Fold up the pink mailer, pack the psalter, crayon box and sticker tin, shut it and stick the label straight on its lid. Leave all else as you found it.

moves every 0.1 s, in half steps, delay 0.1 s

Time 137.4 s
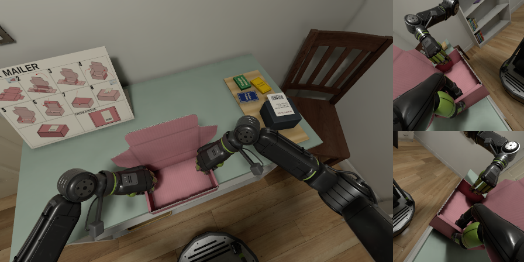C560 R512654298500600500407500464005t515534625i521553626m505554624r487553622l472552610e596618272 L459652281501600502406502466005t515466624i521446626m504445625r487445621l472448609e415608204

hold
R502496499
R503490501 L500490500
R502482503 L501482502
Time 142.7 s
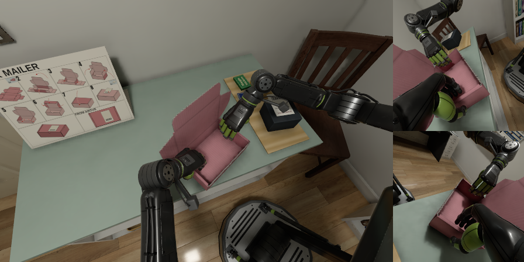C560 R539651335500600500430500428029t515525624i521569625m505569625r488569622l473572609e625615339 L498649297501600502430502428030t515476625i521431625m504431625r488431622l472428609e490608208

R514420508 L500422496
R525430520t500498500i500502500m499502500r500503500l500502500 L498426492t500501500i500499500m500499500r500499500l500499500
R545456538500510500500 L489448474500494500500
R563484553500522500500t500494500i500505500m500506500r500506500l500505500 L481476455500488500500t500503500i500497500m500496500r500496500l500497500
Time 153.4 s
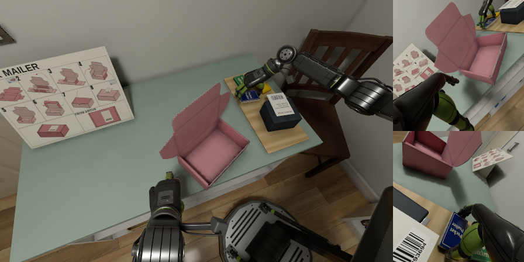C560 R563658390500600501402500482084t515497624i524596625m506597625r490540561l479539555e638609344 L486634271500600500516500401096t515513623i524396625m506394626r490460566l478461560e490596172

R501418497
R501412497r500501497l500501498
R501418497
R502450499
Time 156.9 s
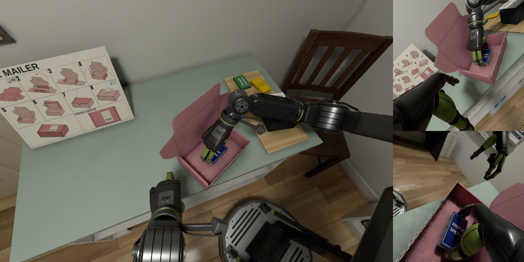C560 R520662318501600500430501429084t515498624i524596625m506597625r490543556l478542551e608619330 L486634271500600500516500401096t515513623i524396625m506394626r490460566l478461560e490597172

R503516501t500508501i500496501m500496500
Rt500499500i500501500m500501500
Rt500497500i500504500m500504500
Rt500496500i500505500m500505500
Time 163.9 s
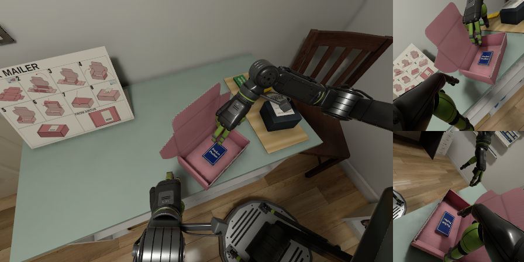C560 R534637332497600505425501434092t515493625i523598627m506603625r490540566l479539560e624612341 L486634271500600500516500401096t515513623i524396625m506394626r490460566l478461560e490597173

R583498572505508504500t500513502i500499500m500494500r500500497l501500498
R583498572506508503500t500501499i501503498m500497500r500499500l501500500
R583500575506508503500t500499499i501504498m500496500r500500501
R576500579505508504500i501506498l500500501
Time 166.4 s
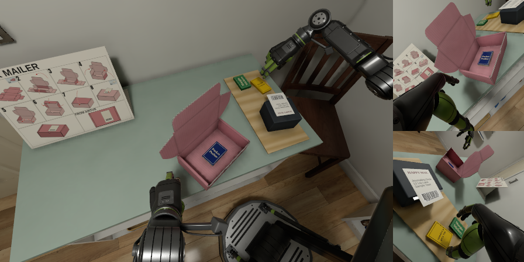C560 R585638405490598518414500448074t515502624i523592626m506591625r490540566l479539560e647597350 L486634271500600500516500401096t515513623i524396625m506394626r490460566l478461560e490597172

R494578501
R496590500
R497578499
R499560498
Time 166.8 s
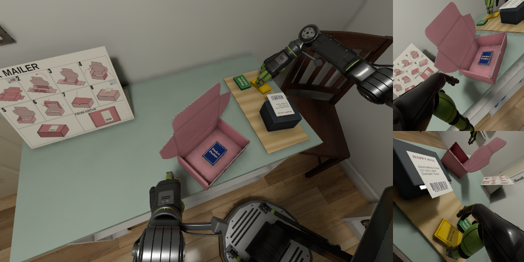C560 R583656405489598518415500448074t515502624i523592626m506591625r490540566l479539560e642602348 L486634271500600500516500401096t515513623i524396625m506394626r490460566l478461560e490597172

R501544497
R503522498
R501506497
hold
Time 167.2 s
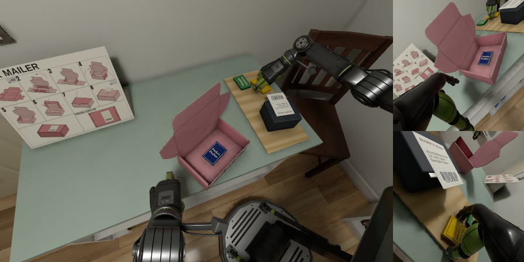C560 R584662405489598518415500448074t515502624i523592626m506591625r490540566l479539560e640604347 L486634271500600500516500401096t515513623i524396625m506394626r490460566l478461560e490597172

Rt500506500i500496500m500494500
Rt500512500i500490500m500488500
Rt500512500i500490500m500488500
R502498499t500511500i500490500m500488500
Rt500503500i500489500m500495500
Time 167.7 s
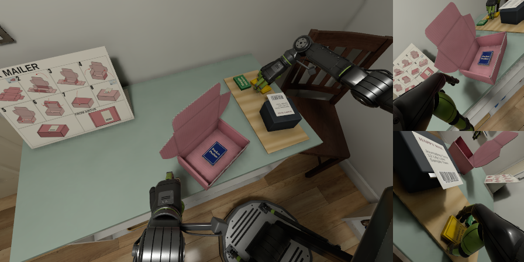C560 R583662405489598518415500448055t515513624i523584626m506580626r490540566l479539560e640604347 L486634271500600500516500401096t515513623i524396625m506394626r490460566l478461560e490597172

Rt500508500i500498500m500496499r500500499l500500499
Rt501520497i500496499m500491497r500500497l500500498
Rt502530494i499493499m500487496l501500497
R501496497t502528494i499491499r500500497
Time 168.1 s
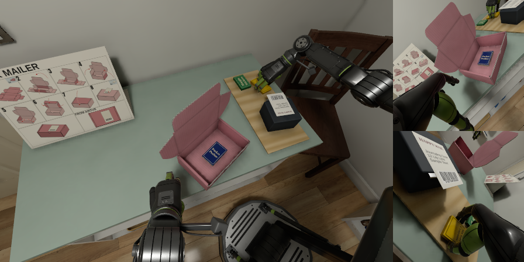C560 R584662405489598518415500448050t516515625i523580625m506580625r490540564l479539558e640604347 L486634271500600500516500401096t515513623i524396625m506394626r490460566l478461560e490597172

R501480497t501529493i499486498m500482495r500500497l501501497
R501458497m500481495r500500497
R501434497r500500497l500500498
R501418497i499487498r500500497l500500498
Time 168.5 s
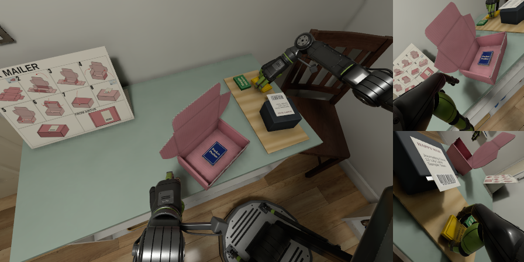C560 R583656405489598518415501448049t516515624i523580625m507579625r490540561l479540555e643602348 L486634271500600500516500401096t515513623i524396625m506394626r490460566l478461560e490597172

R501412497e516468516
R502416499r500501498l500501498
R501448497
hold
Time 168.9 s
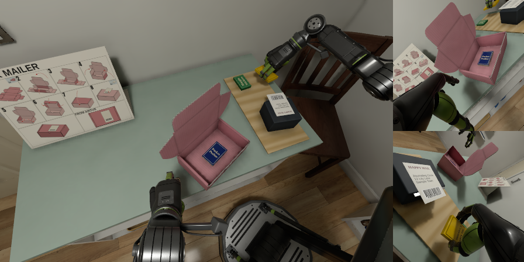C560 R584639405489598518415501448049t516515625i523580625m507579625r491540558l479540553e646596350 L486634271500600500516500401096t515513623i524396625m506394626r490460566l478461560e490596172

R501498497r499501499l500501499
hold
R498496492500498500500
R482494457500496500500r500501499l500501499
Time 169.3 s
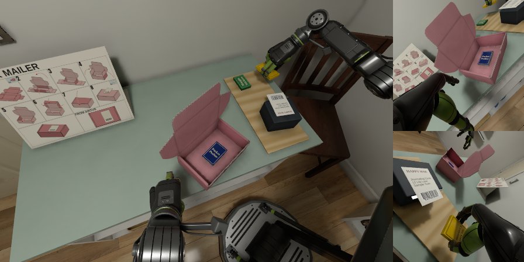C560 R583639405489598518415500447049t516515625i523580625m507579625r490541557l478541552e646597350 L486634271500600500516500401096t515513623i524396625m506394626r490460566l478461560e490597172

R466494418500494500500
R461494400500492500500
R458494397500490500500
R458494400500492500500
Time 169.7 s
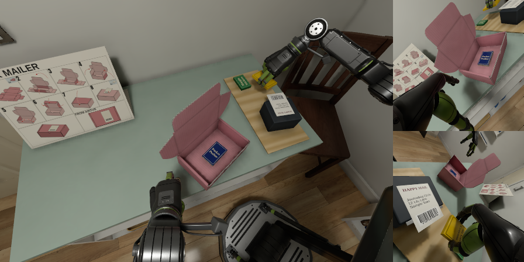C560 R575638385489598518418501442049t516515625i523580625m507579625r490542556l478542551e653602346 L486634271500600500516500401096t515513623i524396625m506394626r490460566l478461560e490597172

R456494401498492501500
R457496402498492501500
R456496401500492500500
R451494404501490502500
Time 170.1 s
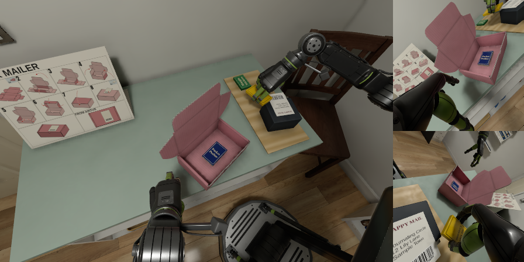C560 R565637364488598517422501438049t516515625i523580625m507579625r490542556l478542551e653606343 L486634271500600500516500401096t515513623i524396625m506394626r490460566l478461560e490597172

R444496408498490501500
R435496415498492501500
R429498418500492500500
R427498422500492500500
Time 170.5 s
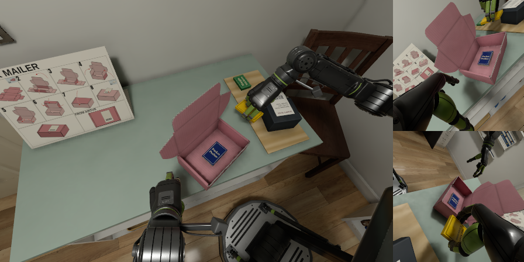C560 R551637345487598516426501432049t516515625i523580625m507579625r490542556l478542551e642611342 L486634271500600500516500401096t515513623i524396625m506394626r490460566l478461560e490597173

R427498422498492501500
R429498421499494503500
R429498421501496502500
R428504424
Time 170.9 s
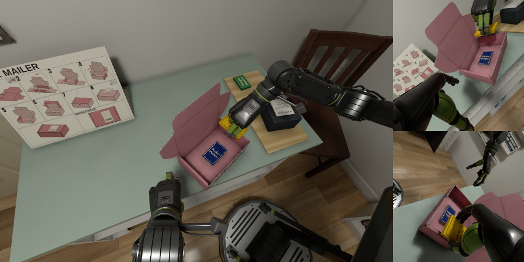C560 R534637328486598515429501429049t516515625i523580625m507579625r490542556l478542551e625614339 L486634271500600500516500401096t515513623i524396625m506394626r490460566l478461560e490597172

R433516428
R454548448
R478578474
R494584490
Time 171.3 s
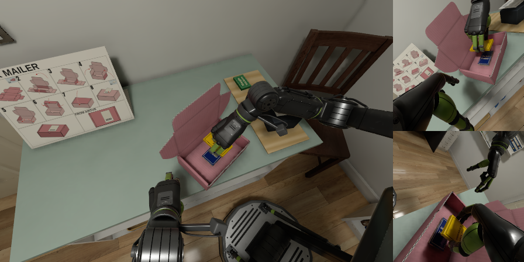C560 R523648316486598515430501429049t516515625i523580625m507579625r490542556l478542551e616619333 L485634271500600500516500401096t515513623i524396625m506394626r490460566l478461560e490597172

R502568499
R504552502
R503536501t501523495i500491499m499486497r500501500
R504518500t500508499i500497500m500495499
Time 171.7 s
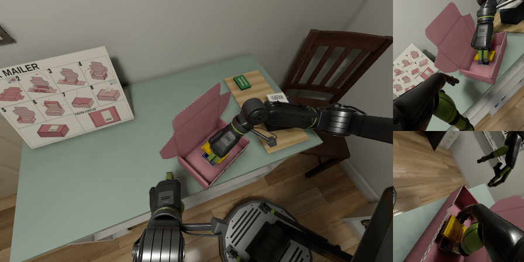C560 R522660316486598515430500429049t516515625i523579625m507579625r490542556l478542551e618623330 L486634271500600500516500401096t515513623i524396625m506394626r490460566l478461560e490597172

Rt500499500i500501500m500501500r500499500
Rt500497500i500504500m500504500r500499500
Rt500496500i500506500m500505500
R503504501t500489500i500514500m500512500r500499504l500498504
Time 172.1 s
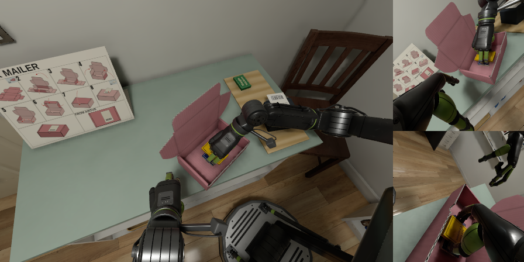C560 R522660316485598515430500429055t515511624i523580625m507582625r490542556l478542551e618623329 L486634271500600500516500401096t515513623i524396625m506394626r490460566l478461560e490597172

Ri500516500m500508500l500499503
Rt500494500i501517500r500499507l501498506
Rt500500499i501511499l500500503
Rt500502500i501500500m500499500r500500504l500500503
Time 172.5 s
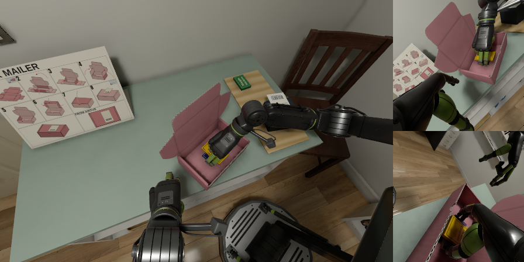C560 R522661316485598515430500429076t515503624i524598625m507590625r490540563l479540556e618623329 L485634271500600500516500401096t515513623i524396625m506394626r490460566l478461560e490597173

Ri500494501r500500503l500499503
Ri500492501l501499503
Rt500505500i500496501m500497500l501499502
Rt500508500i500496501m500496500r500500499l501500499
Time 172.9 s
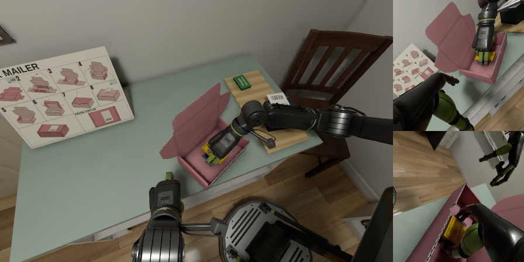C560 R522660316485598515430500429071t515505625i524593625m507589625r490540566l479539559e618623329 L486634271500600500516500401096t515513623i524396625m506394626r490460566l478461560e490597172

Rt500509500r500500497l500500497
Rt500507500
Rr500500497l500500497
Rr500500497
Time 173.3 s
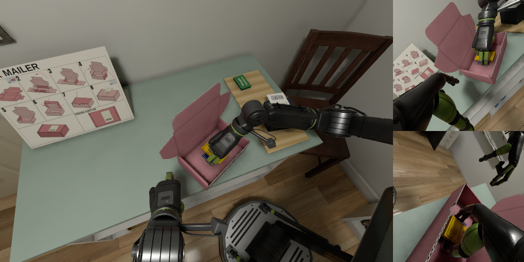C560 R523660316485598515429500429068t515507624i524594626m507586625r490540563l479539556e618623329 L486634271500600500516500401096t515513623i524396625m506394626r490460566l478461560e490597172

R502500499t500504500i500497500m500501500l501501498
Rt501500500i500497500m500502500r500501498l500501499 L503498501
Rt500498500
Rt500497500m500502500r500501501l500500501
hold
Rt500497500r500500502l500500502
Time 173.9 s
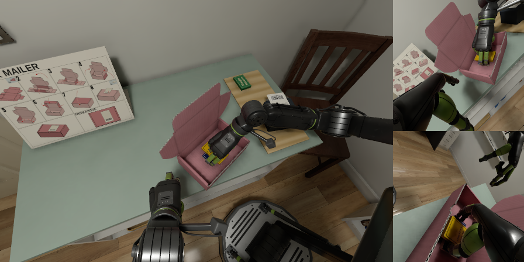C560 R522660316485598515430500429067t514508624i524592626m507588625r491541561l479540555e618623329 L486634271500600500516500401096t515513623i524396625m506394626r490460566l478461560e490597173

Ri500499500r499499502
R503480501t501498500m500501500l500499502
R503440501t501498500r500500502
R504410502500502500500 L504496500
R509404504498506501500t500498500i500499500r500500502l501500501
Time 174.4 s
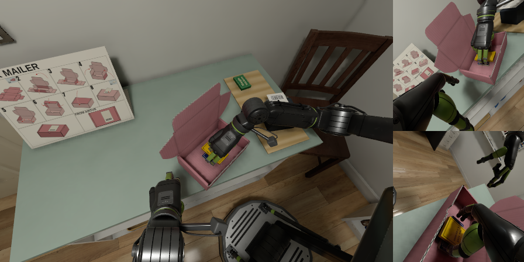C560 R522652316485598515429501429069t515506624i524591626m507589625r490541564l478539558e616620332 L486634271500600500516500401096t515513623i524396625m506394626r490460566l478461560e490597173

R517420513498514501500t500497500m500502500l501500502
R529446527496526500500r500500502
R538470538496534500500t500497500i500502500m500503500r500500501l500500501
R544488544496538500500
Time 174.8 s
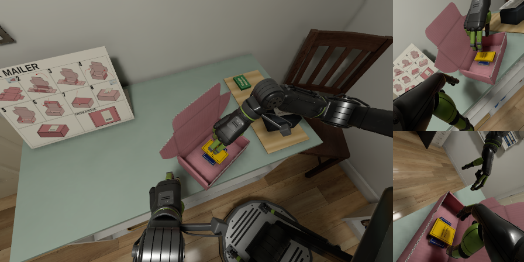C560 R527638320487598515420499440072t515503624i524590626m507590625r490541566l479539559e621617336 L486634271500600500516500401096t515513623i524396625m506394626r490460566l478461560e490597173

R545496546494538501500t500497500i500503500m500503500 L503498501
R544498544495538503500
R544498544497538502500t500497500i500502500m500503500
R545498546496538500500
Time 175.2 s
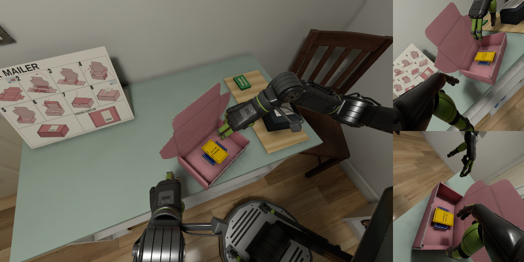C560 R536637330491598515406496466078t515500624i524593626m507593625r490541566l479539559e633618337 L486634271500600500516500401096t515513623i524396625m506394626r490460566l478461560e490597173

R545498546496538500500t500497500i500502500m500502500
R545498546496538500500
R545498546496538500500t500498500i500503500m500502500
R545498546497538502500
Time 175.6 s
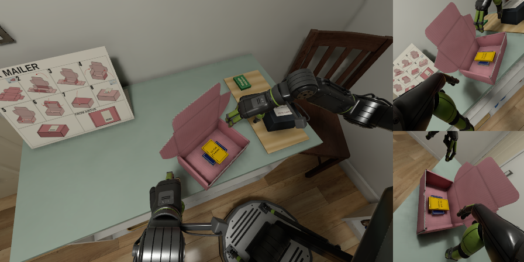C560 R546637340494599513400495495083t515497624i524596626m507596625r490541566l479539559e643618336 L486634271500600500516500401096t515513623i524396625m506394626r490460566l478461560e490597173

R545498546497538502500t500498500i500502500m500503500e535504489
R545498546496538500500i500501500
R543500547496538500500t500498500i500502500m500503500
R538500550496538500500
